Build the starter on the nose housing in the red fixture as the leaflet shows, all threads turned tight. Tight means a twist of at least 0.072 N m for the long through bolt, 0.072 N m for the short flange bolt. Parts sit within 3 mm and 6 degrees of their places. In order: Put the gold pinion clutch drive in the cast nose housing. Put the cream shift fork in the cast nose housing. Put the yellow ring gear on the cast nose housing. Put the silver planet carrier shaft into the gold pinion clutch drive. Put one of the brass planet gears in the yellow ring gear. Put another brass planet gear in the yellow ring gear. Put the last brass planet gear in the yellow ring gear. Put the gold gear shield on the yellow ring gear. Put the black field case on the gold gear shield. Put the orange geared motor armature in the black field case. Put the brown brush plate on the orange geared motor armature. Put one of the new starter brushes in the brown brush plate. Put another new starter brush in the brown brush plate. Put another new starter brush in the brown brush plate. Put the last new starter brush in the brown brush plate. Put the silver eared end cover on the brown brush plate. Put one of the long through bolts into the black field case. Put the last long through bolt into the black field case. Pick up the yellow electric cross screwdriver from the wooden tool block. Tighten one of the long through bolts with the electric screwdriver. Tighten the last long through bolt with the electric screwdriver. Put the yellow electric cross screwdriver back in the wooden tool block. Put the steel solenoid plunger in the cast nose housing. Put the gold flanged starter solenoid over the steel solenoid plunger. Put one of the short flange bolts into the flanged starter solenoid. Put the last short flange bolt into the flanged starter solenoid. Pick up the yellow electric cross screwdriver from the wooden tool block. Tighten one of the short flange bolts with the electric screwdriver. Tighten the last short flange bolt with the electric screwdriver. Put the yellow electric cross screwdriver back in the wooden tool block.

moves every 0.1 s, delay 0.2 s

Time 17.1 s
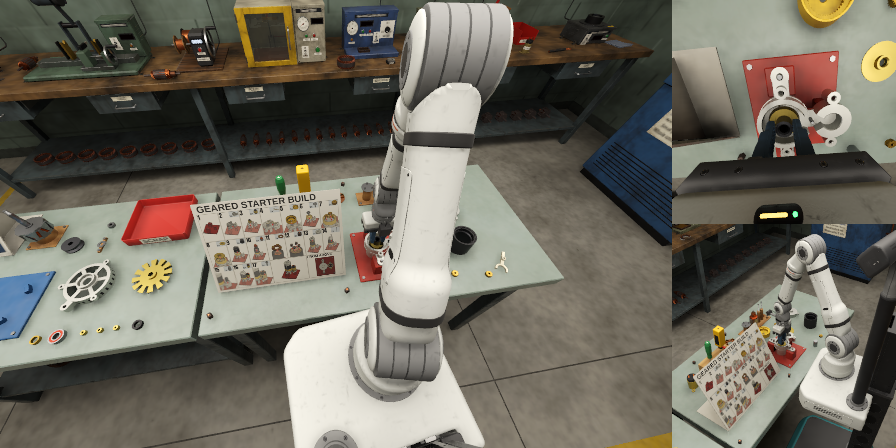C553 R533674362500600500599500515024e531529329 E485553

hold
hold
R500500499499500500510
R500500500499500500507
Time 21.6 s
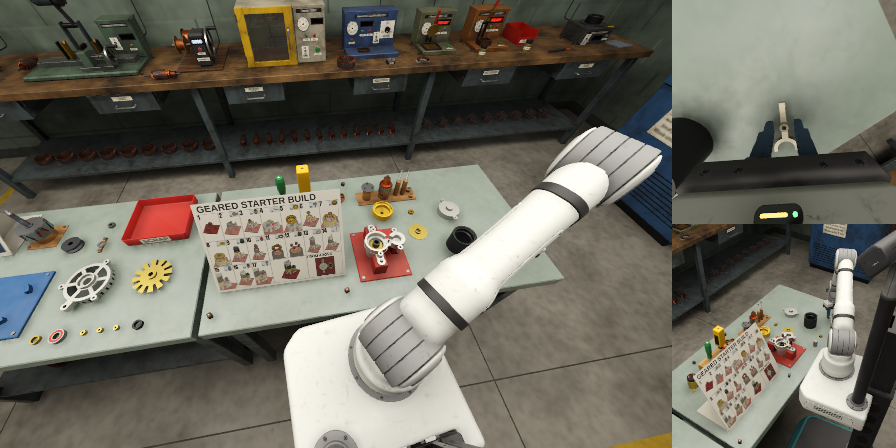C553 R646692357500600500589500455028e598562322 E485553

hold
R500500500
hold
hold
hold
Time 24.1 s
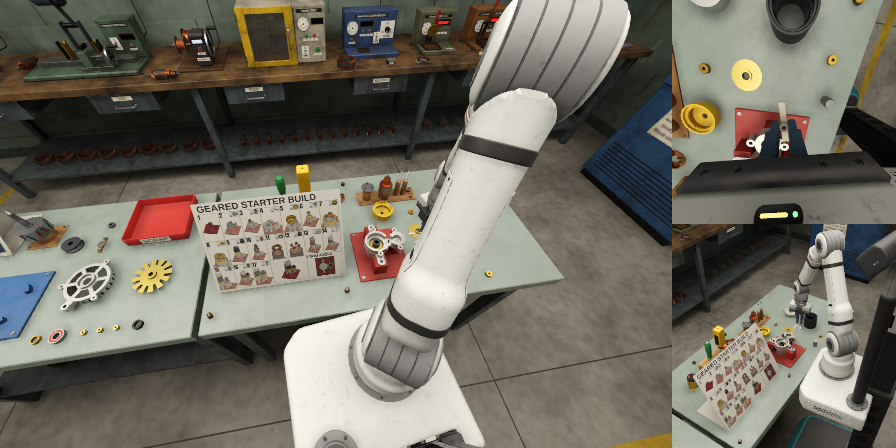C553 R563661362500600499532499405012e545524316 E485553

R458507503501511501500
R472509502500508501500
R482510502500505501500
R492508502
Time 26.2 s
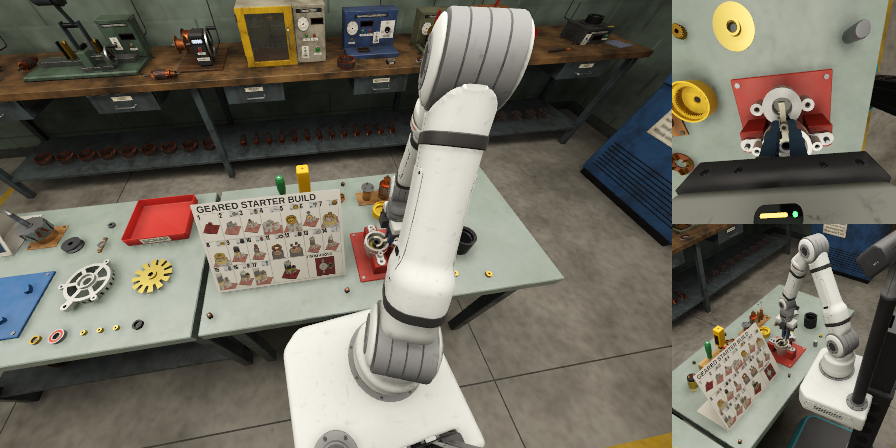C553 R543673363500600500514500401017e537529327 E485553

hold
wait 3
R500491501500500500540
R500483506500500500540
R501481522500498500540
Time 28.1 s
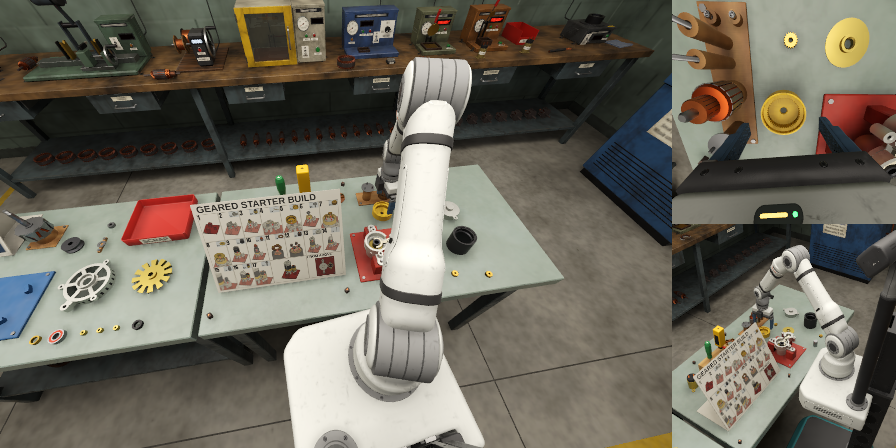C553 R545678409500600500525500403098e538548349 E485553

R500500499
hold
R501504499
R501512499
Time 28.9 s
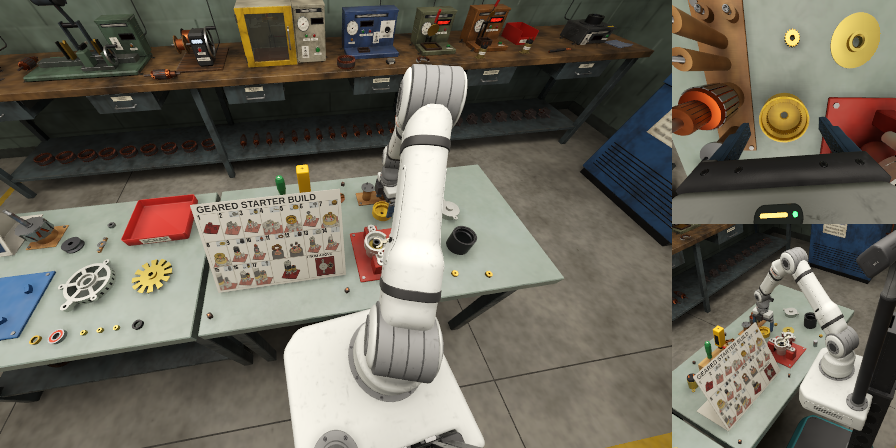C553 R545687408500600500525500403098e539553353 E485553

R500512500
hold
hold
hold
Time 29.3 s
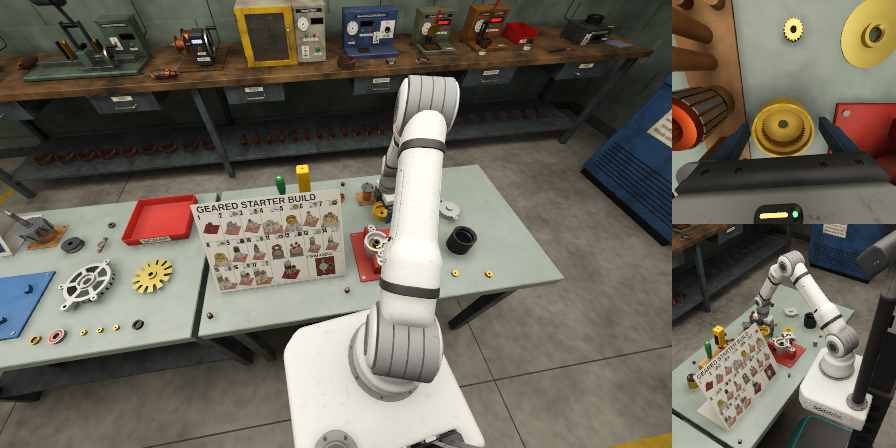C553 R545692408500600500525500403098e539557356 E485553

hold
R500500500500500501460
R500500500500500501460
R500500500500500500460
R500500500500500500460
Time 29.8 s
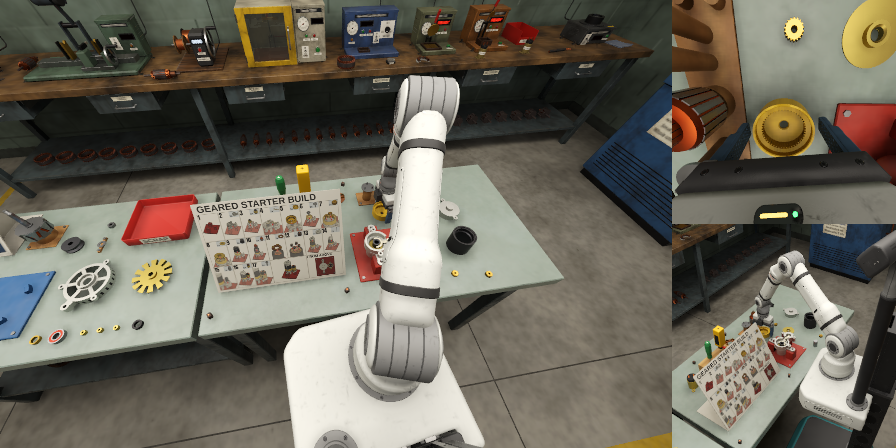C553 R545691408500600500525500403089e539557356 E485553

R500500500500500500460
R500500500500500500490
R500498499500500500490
R499491499500500500490
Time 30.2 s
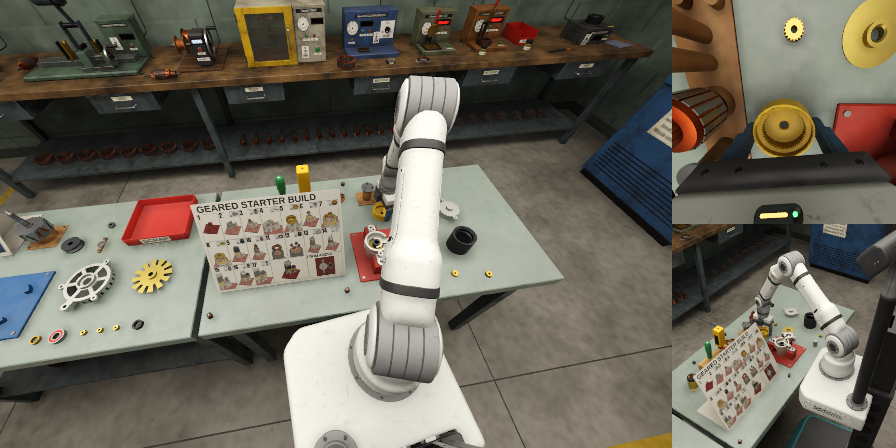C553 R545691408500600500525500403079e539557356 E485553

R499481498
R498469491500499500500
R495462480500498500500
R492458468500496500500
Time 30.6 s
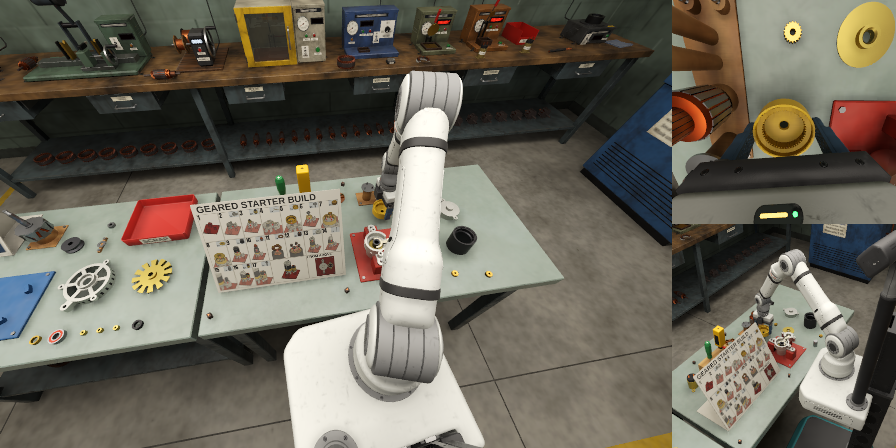C553 R545685407500600500525500403079e538552352 E485553

R488459457500495500500
R487464449499495500500
R485469445499495500500
R485476444499494500500
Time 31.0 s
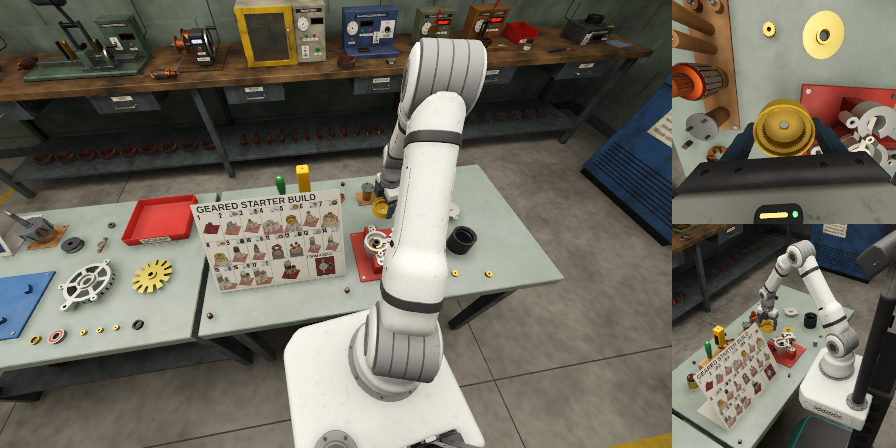C553 R540668389500600501532500405079e535535337 E485553

R485482445500494500500
R487491451499495500500
R489497459499496500500
R493504473
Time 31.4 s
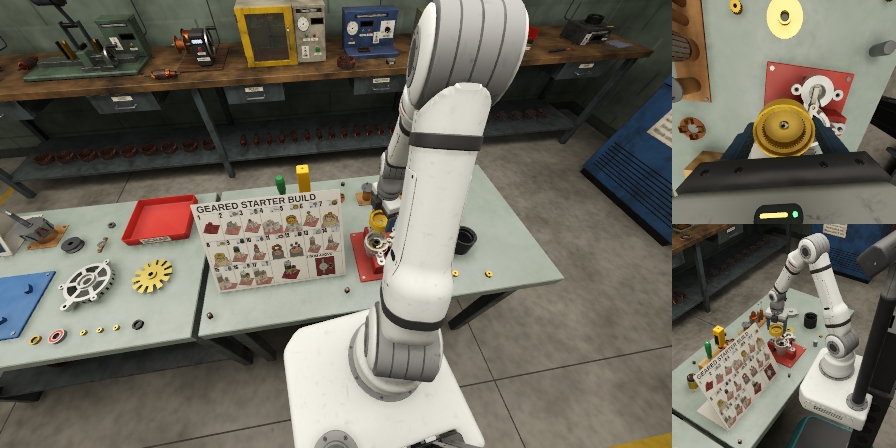C553 R535661368500600501539500408079e532524321 E485553

R496507484
R498507493500499500500
hold
R500500500500500500500
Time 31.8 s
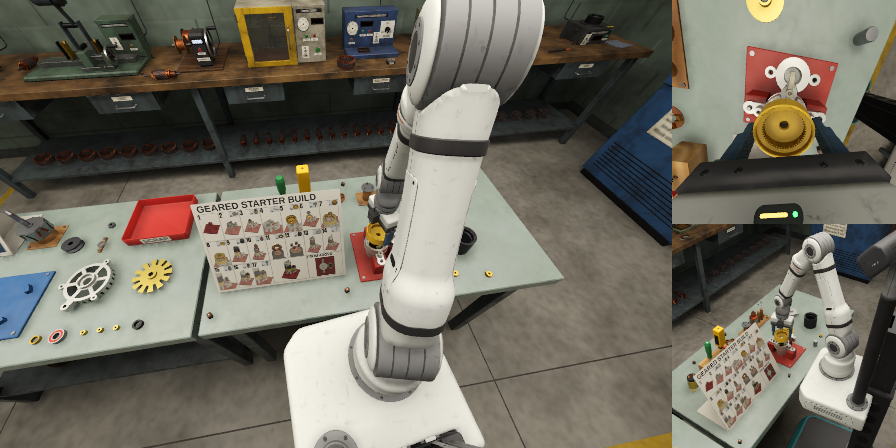C553 R533664362500600500541500409079e530523318 E485553

hold
hold
R500506500
R500512500500500501500
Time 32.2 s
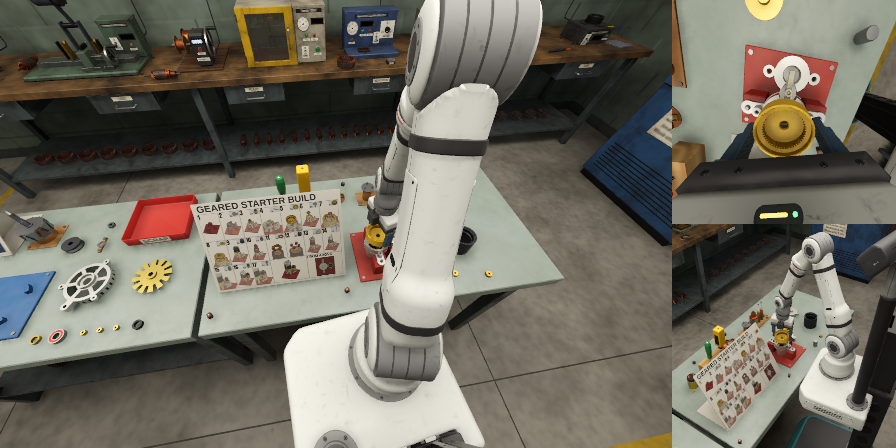C553 R533664362500600500541500409079e531523318 E485553

R501515500
R501513500
R500509499
R499507499
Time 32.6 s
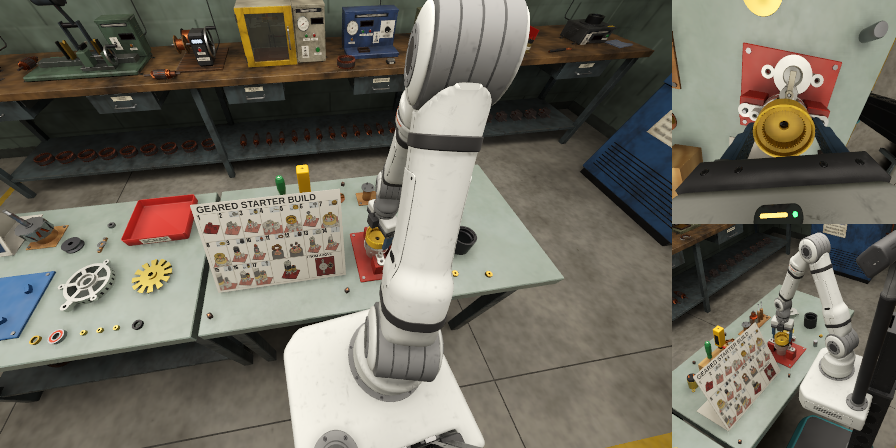C553 R533669362499600500541500409079e531526323 E485553

R500504500
hold
R500501500
hold
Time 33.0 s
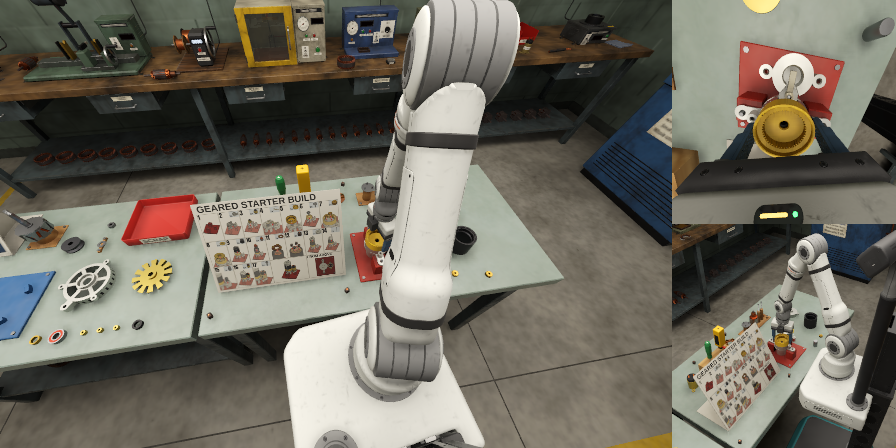C553 R533671362500600500541500409079e531527325 E485553

hold
R500501500500500500511
hold
R500500500
hold
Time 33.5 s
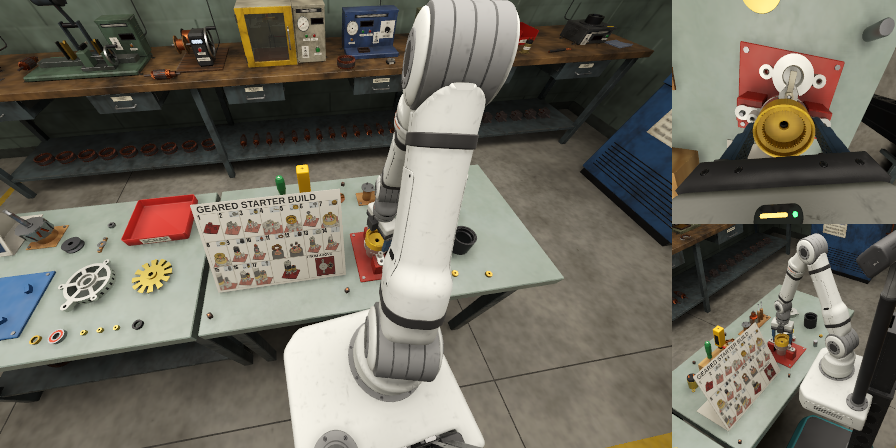C553 R533671362500600500541500409089e531527325 E485553

hold
hold
R500496500
R500489500
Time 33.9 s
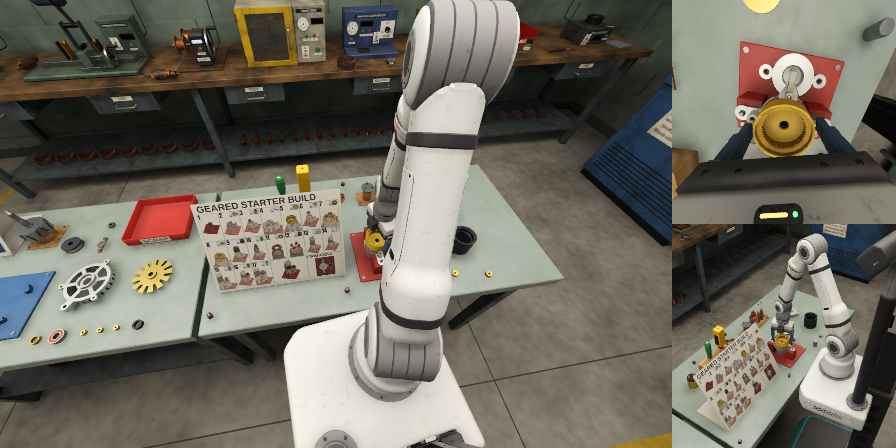C553 R533671362500600500541500409090e531527325 E485553

R500481501
R500473502
R499472514500498500500
R498475532500496500500
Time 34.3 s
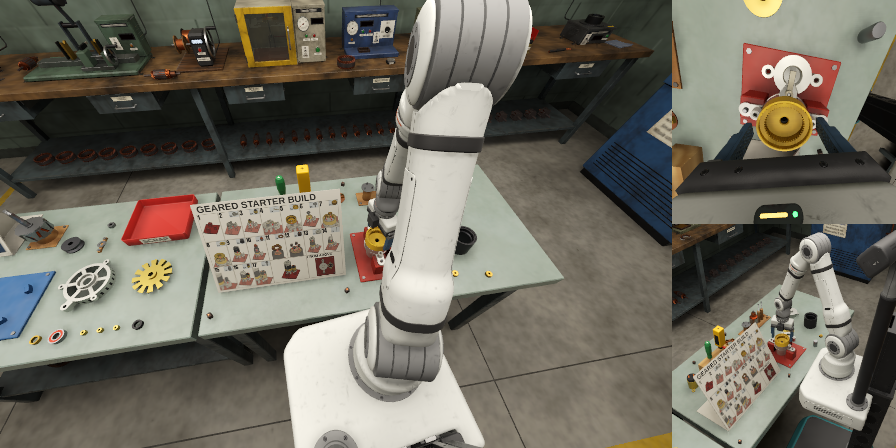C553 R533664362500600500541500409090e531523318 E485553

R497484549500494500500
R497491558499494500500
R496497560500493500500
R496500560500493500500
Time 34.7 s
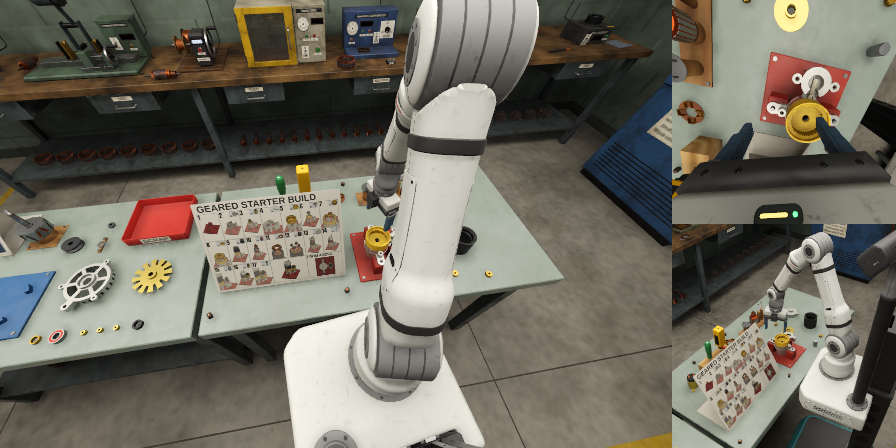C553 R532656382500600499548500412090e530525322 E485553

R496504560501493500500
R497506560501493500500
R497509559501493500500
R497511556501494500500
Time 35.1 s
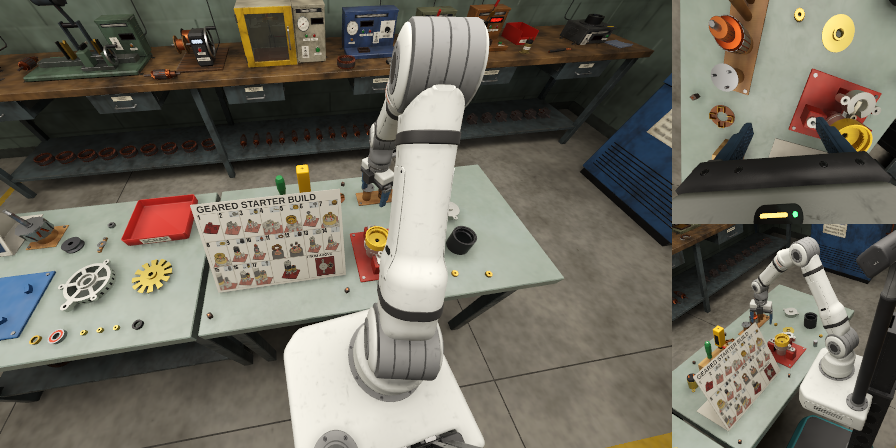C553 R531658406500600500556500417090e529535336 E485553

R497513549501495500500
R497514540501496500500
R498514528501497500500
R499514517500498500500
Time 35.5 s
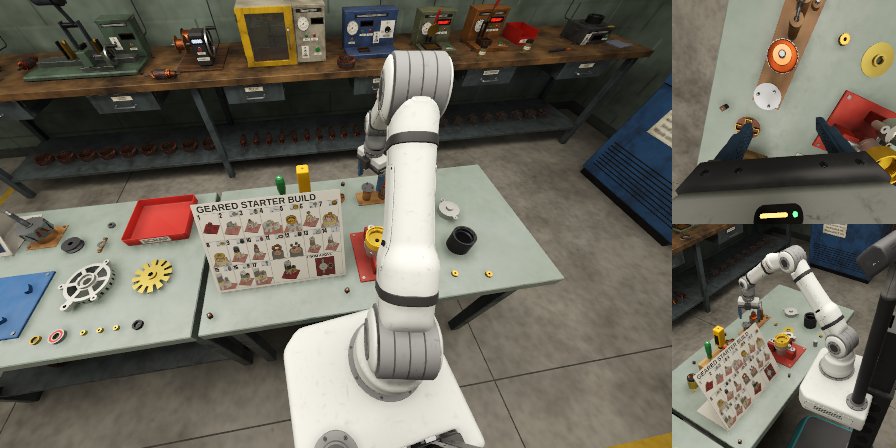C553 R529662423500600500561500421090e529548349 E485553

R500510508
R500505503
R500501500501500500500
hold
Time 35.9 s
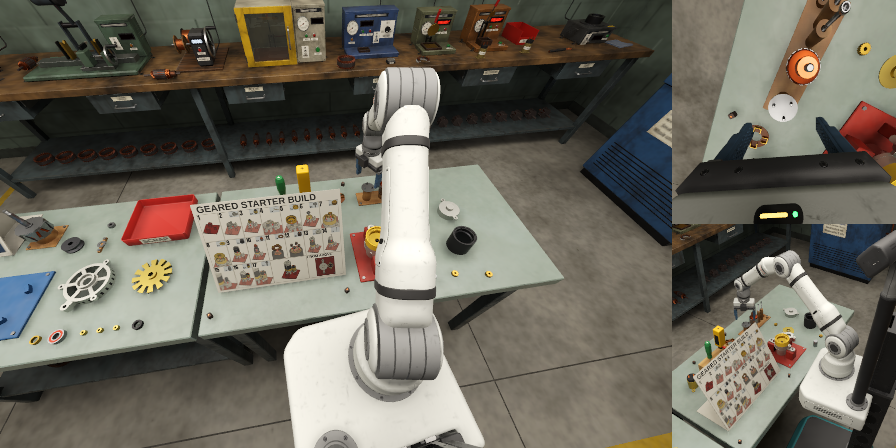C553 R529666428500600499563500422090e529553354 E485553

hold
R500503500500500500460
R500506500500500500460
R500508499500500500460
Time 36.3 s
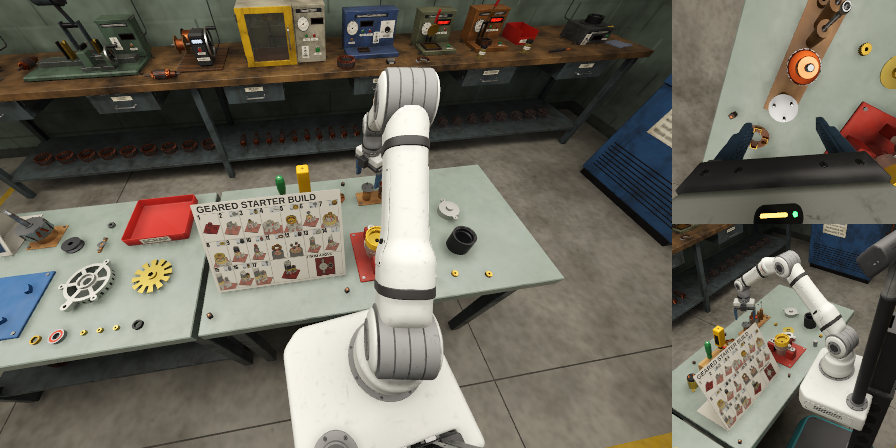C553 R529667428500600500563500422090e529553354 E485553

R500508499500500500460
R500508499500500500460
R500507500500500500460
R500507500500500500460
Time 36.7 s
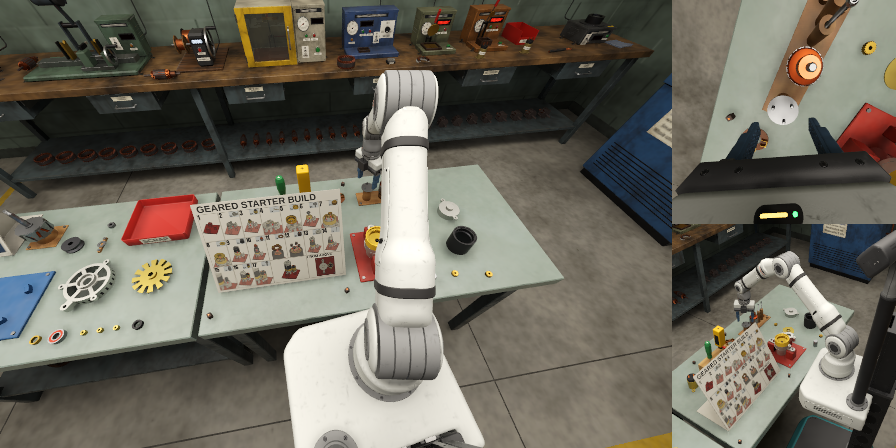C553 R529671428500600500563500422056e529554355 E485553

R500508500
R500509500
R500509500
R500510500
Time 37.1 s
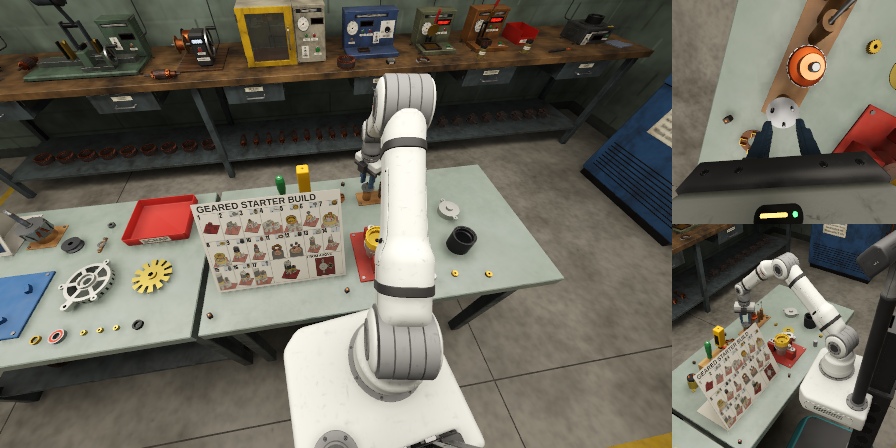C553 R529673428500600500563500422024e529556356 E485553

R500510500
R500507500
hold
hold
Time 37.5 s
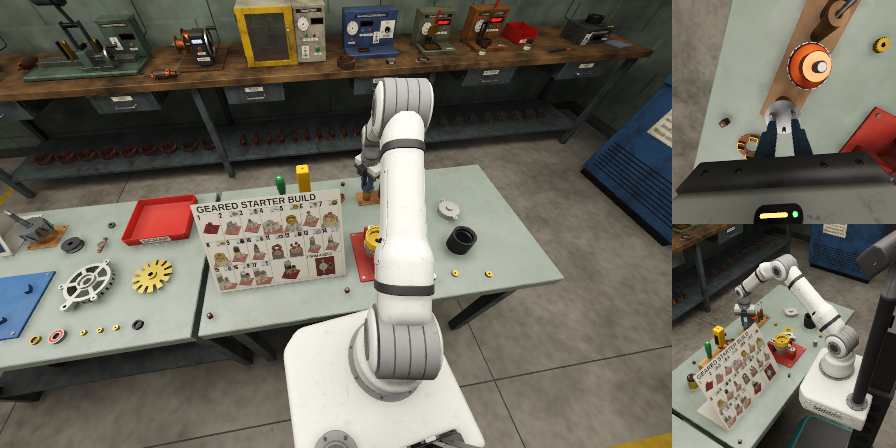C553 R529677428500600500563500422020e529558357 E485553

hold
R500500500
R500500500500500500480
hold
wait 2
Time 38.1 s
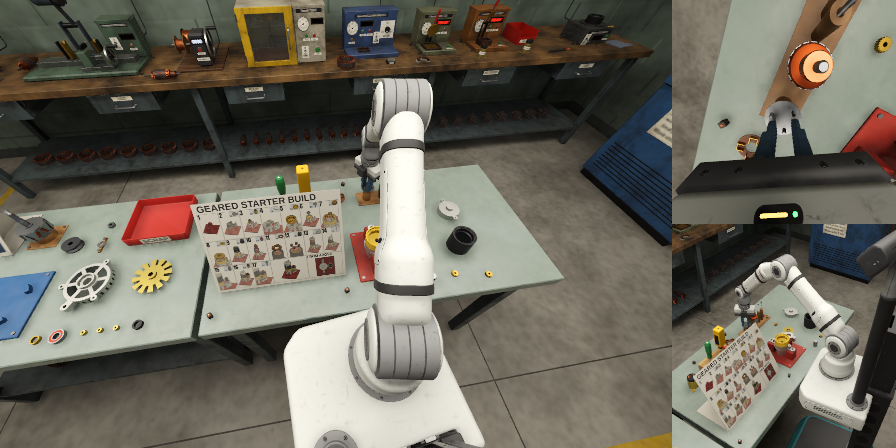C553 R529677428500600500563500422012e529558358 E485553

hold
hold
R500496500
R500488500
R500480500
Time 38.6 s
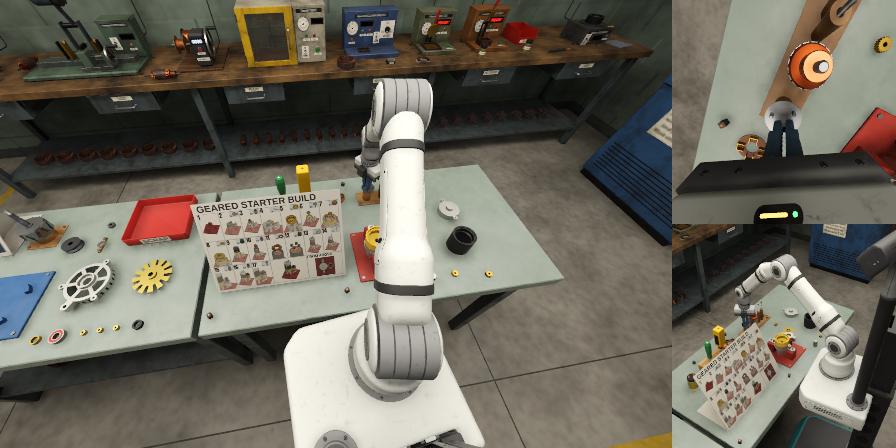C553 R529677428500600500563500422005e529558357 E485553

R500476499
R500474499
R500474500
R500471499
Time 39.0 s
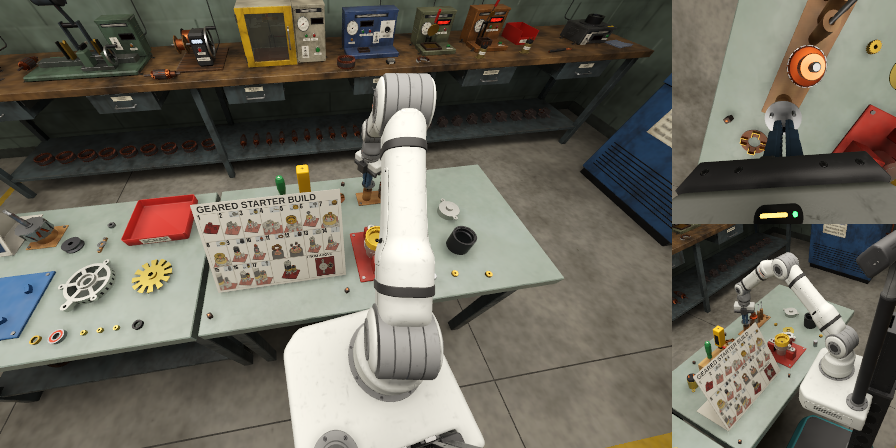C553 R529670428500600500563500422005e529554354 E485553

R500466498
R500463486
R501465468
R501471452
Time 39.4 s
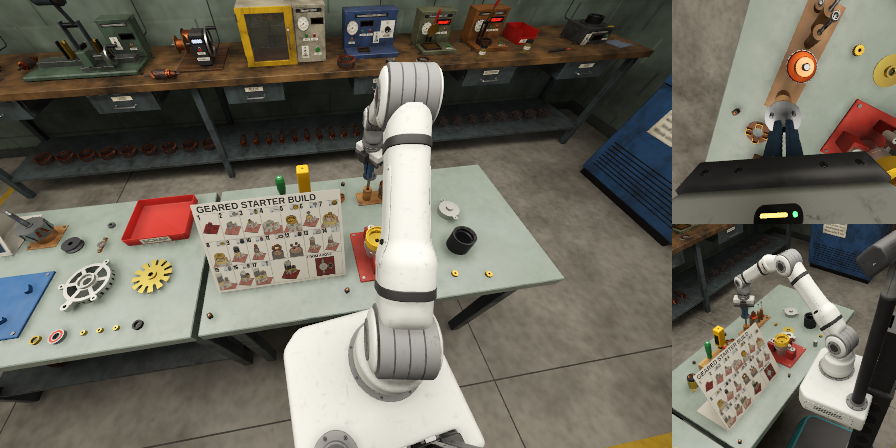C553 R529657427500600500563500422005e529546348 E485553

R502477443
R501484440
R502488439
R501491438
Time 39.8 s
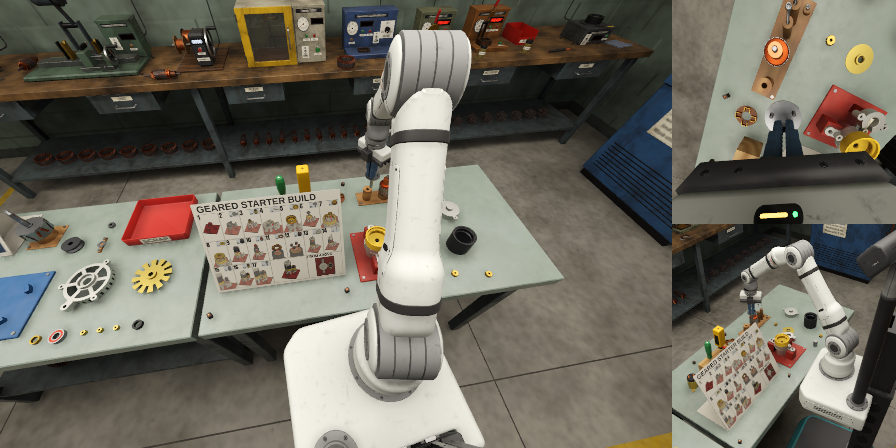C553 R530647408500600500563500422005e529531331 E485553

R502493438
R501496439
R502499442
R501503448
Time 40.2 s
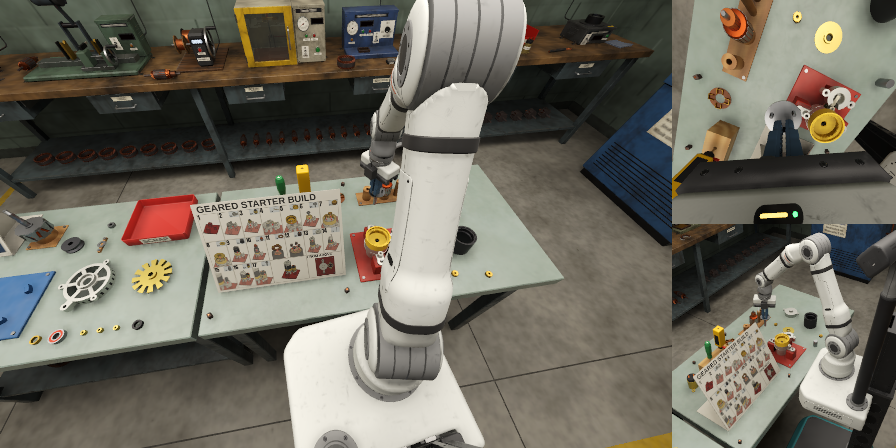C553 R530644380500600500563500422005e529521313 E485553

R501506457
R501508468
R501510480
R500509490
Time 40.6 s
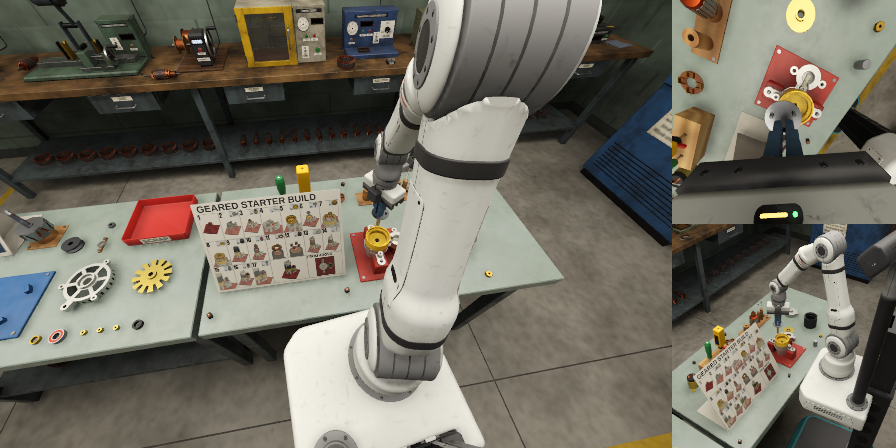C553 R531645364500600500563500422005e529517302 E485553

hold
hold
hold
hold
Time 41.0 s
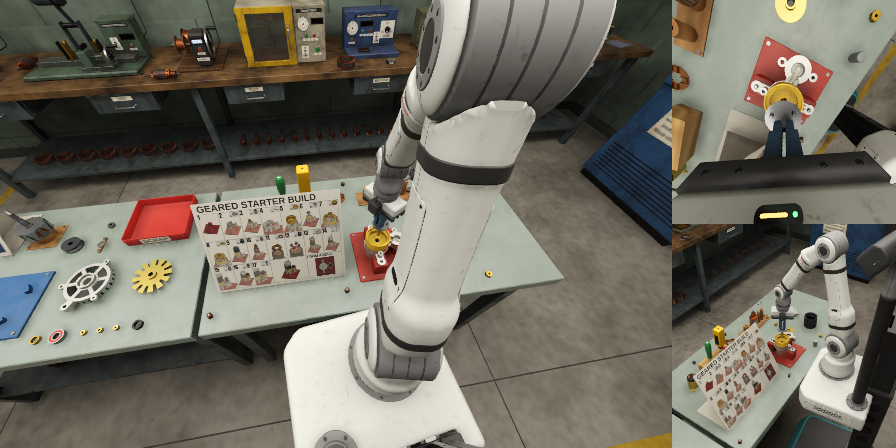C553 R531648360500600500563500422005e529517302 E485553

R501508500
R501516500
R501519500
R500515500
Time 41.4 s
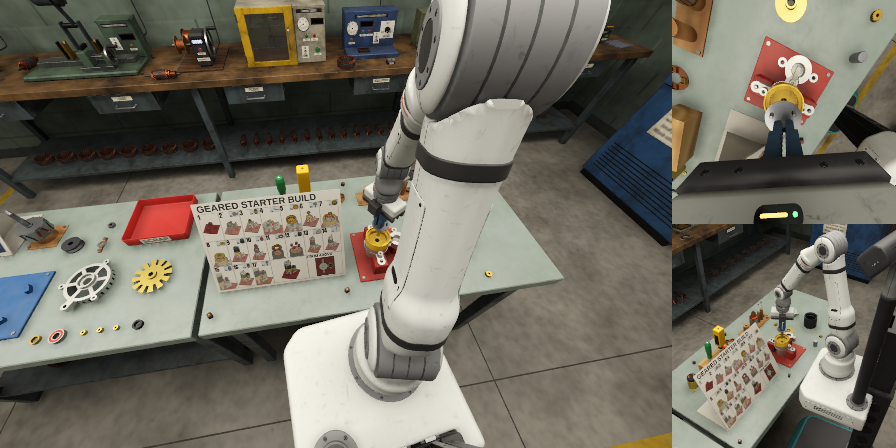C553 R531652360500600500563500422005e529518305 E485553

R500512499
R500510499
R500510500
R500510500
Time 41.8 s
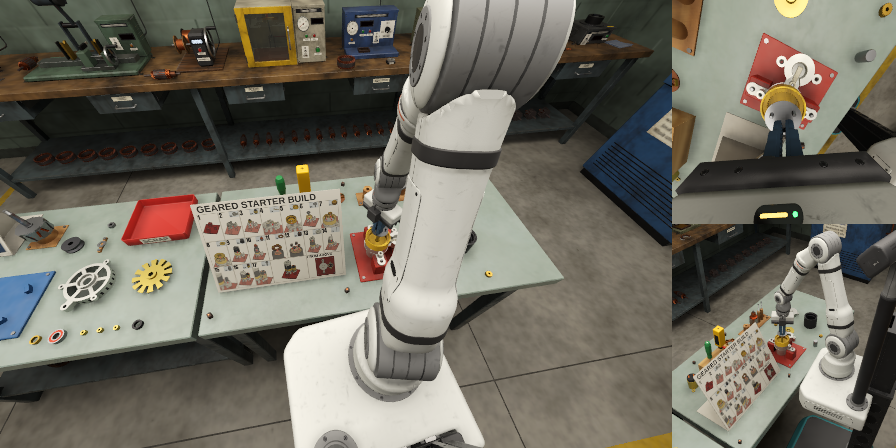C553 R531657360500600500563500422005e529520311 E485553

R500510500
R500511500
R500516500
R500522500
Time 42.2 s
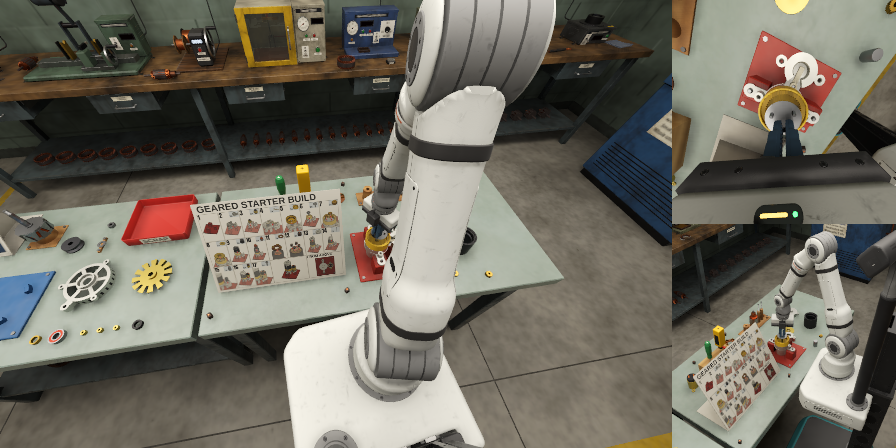C553 R531662360500600500563500422005e529522315 E485553

R500522500
R500517500
R500509499
hold
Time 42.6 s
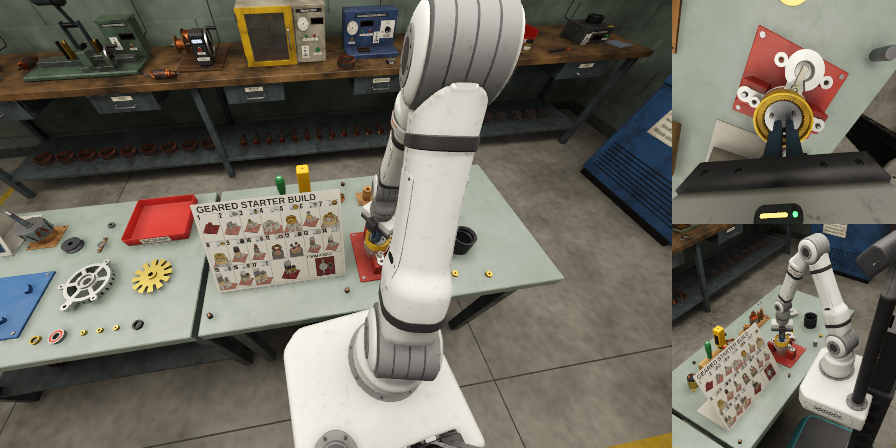C553 R531670360500600500563500422005e530526323 E485553

hold
R500501500500501500510
R500500500500501500506
hold
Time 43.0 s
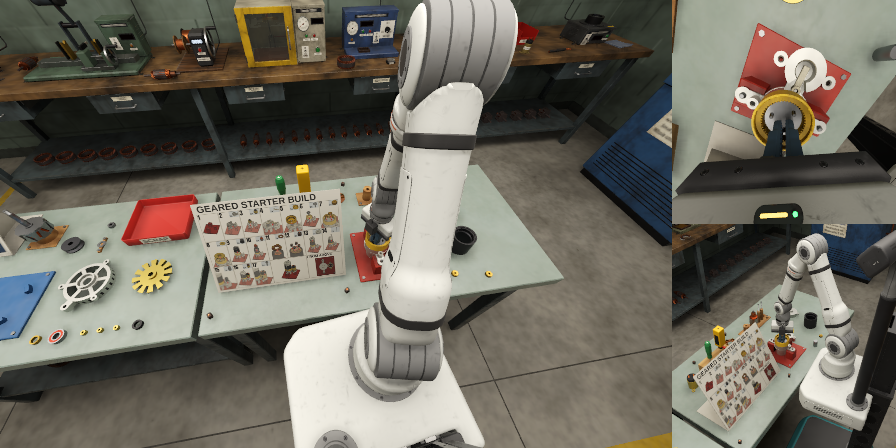C553 R531670360500600500563500422006e530526324 E485553

hold
hold
hold
hold
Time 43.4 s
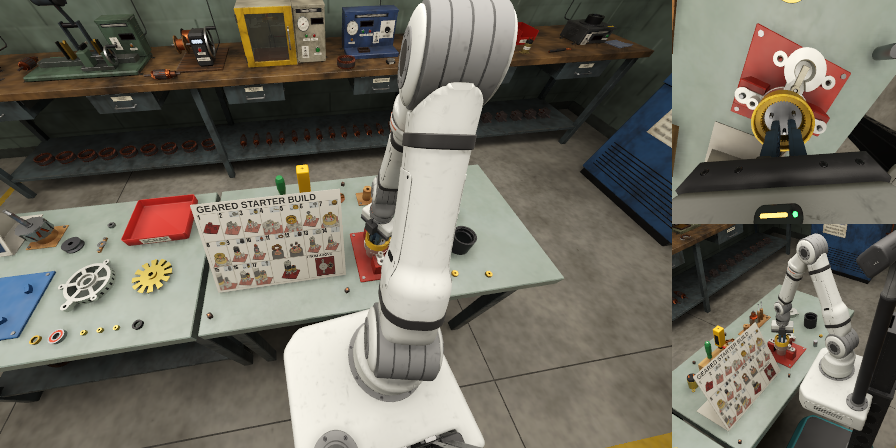C553 R531670360500600500562500422011e530526324 E485553

hold
R500498500
R500491500
R501483501
R505471504500499500500
R511464511
R522471525500499500500
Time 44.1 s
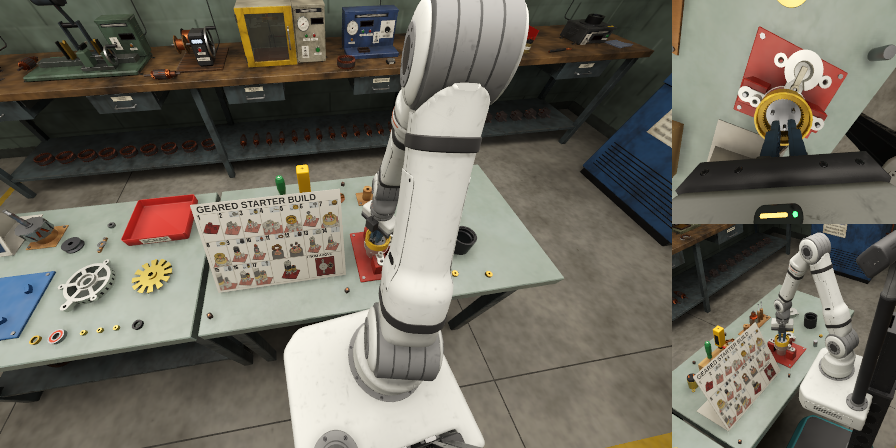C553 R532664360500600500563500422011e530523318 E485553

R533485539500498500500
R540501547499497500500
R542511547500497500500
R540518545500497499500
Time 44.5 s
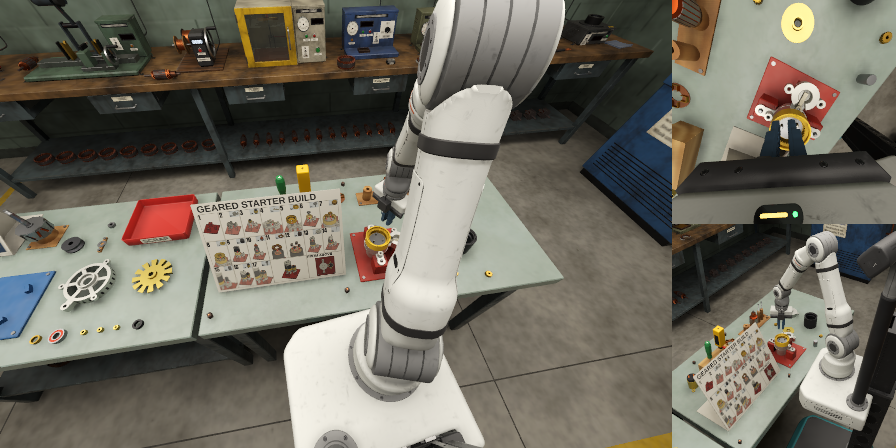C553 R543656374499600500565500424011e535524319 E485553

R539522544
R538526545501498499500
R538529543501497500500
R536531540
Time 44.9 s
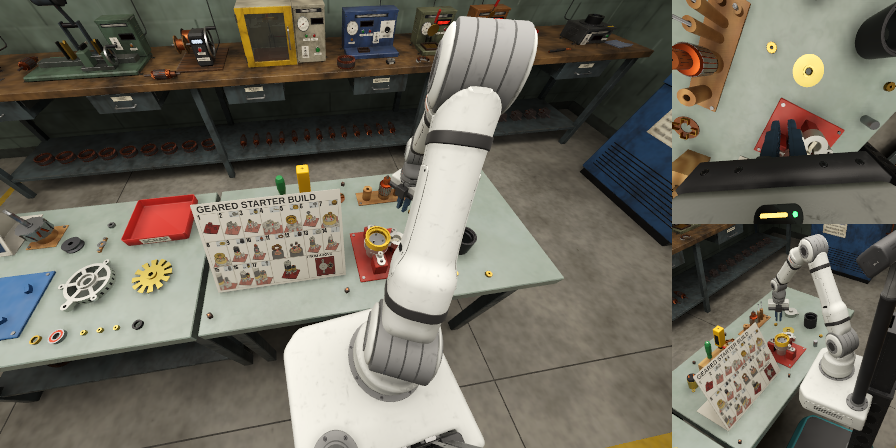C553 R559665392500600499567500426011e544535334 E485553

R533532537500498499500
R527531531501498499500
R520528524
R513522515501499500500
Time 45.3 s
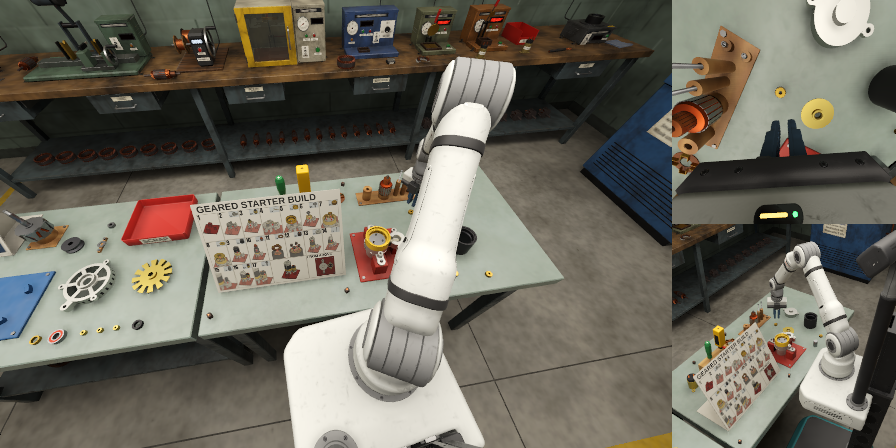C553 R572677407500600499569500428011e553550347 E485553

R507516508
R503509503
hold
R500500500
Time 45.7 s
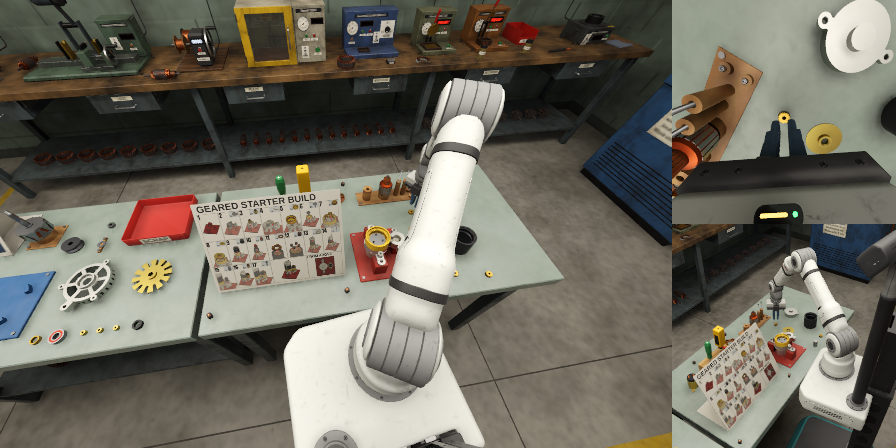C553 R576684412500600500570500429011e556557352 E485553

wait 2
R499506500500500500524
R499512500
R499518499
R500519499
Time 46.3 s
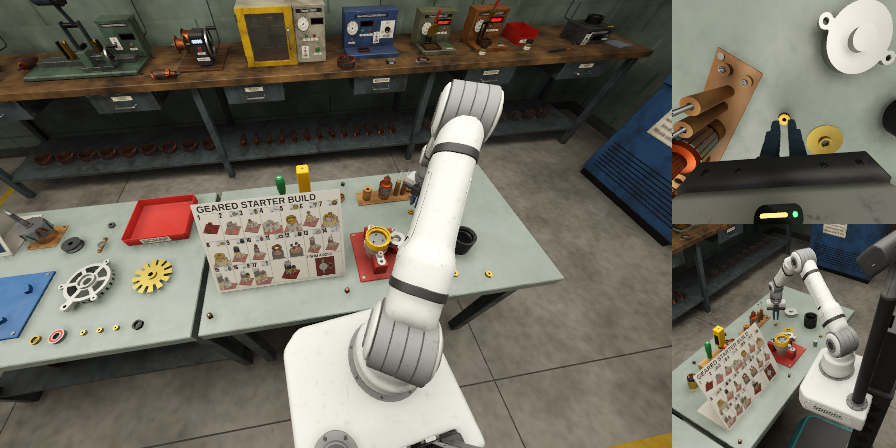C553 R576685412500600500570500429011e556559353 E485553

R500517499
R500512500
R500506500
hold
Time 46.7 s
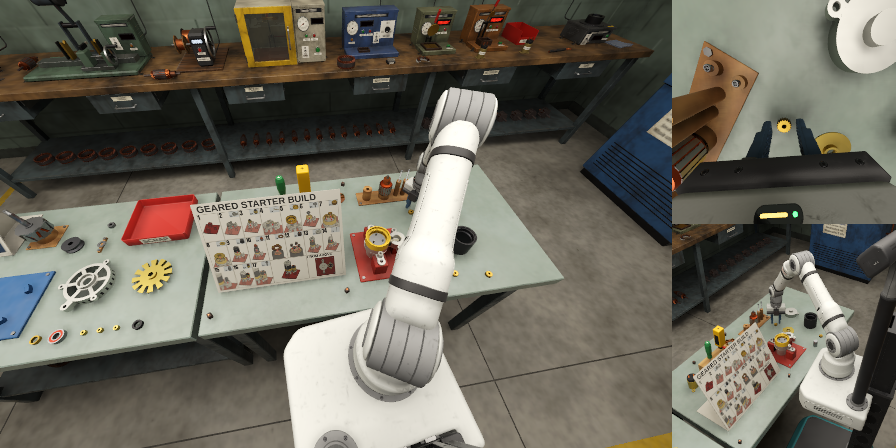C553 R576693411500600500570500429035e557563355 E485553

R500500500
hold
hold
R500499500500500500466
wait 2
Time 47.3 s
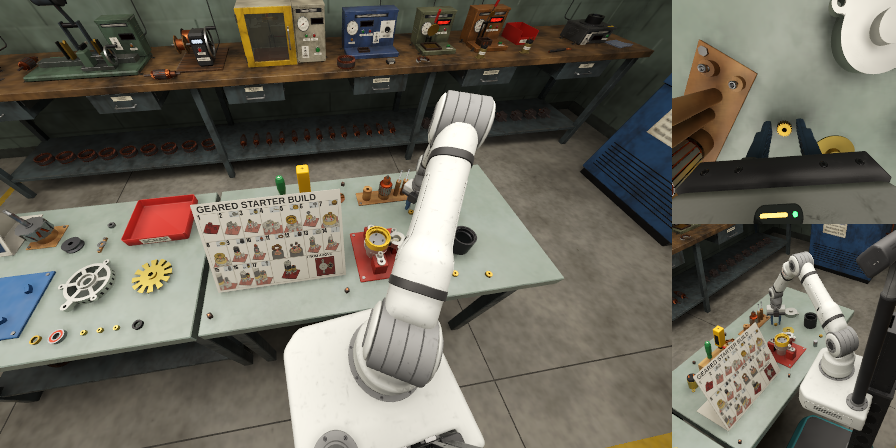C553 R576693411500600500570500429035e557563355 E485553

hold
hold
hold
R499496499
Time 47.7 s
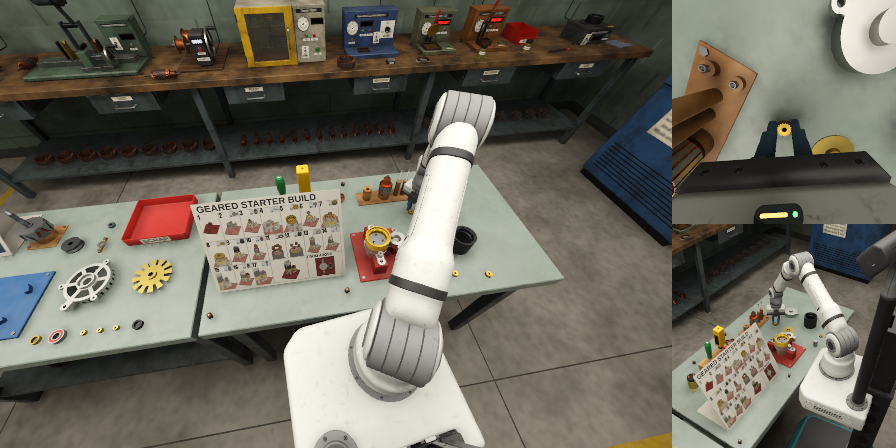C553 R576693411500600500570500429019e557563355 E485553

R498489498
R494480493
R488472486500501500500
R480467477
R473465469500502500500
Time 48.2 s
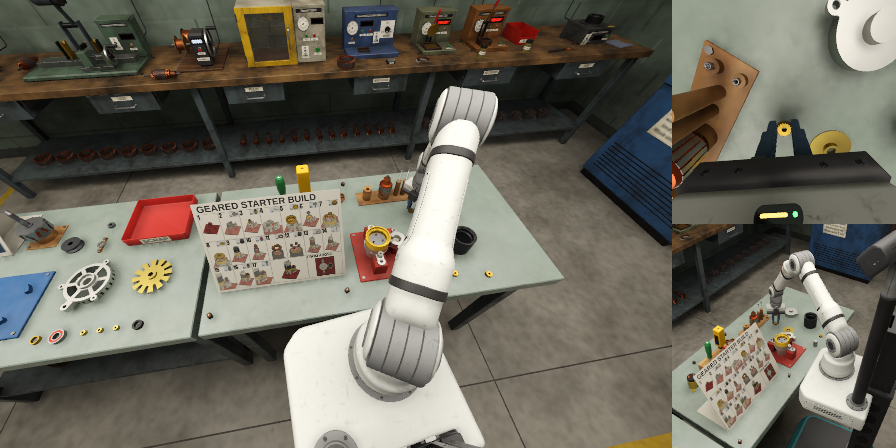C553 R573687409500600500570500428019e555557352 E485553

R468466464
R466467461499502500500
R465470460499502500500
R464472459499502500500
